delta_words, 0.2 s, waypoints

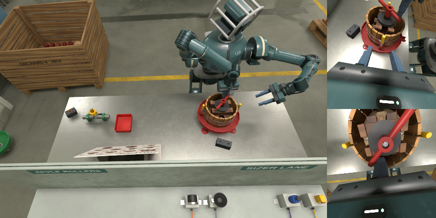R 336 904 682, 0 100 0, -99 0 -11, 0. L 530 889 631, -79 62 -1, -1 0 100, 50. Base. Camera 1116, -4 84 55, 100 5 0

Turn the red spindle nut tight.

R right 15 down 1 near 7 tipaway 0 L right 0 tipaway 0 B500500500
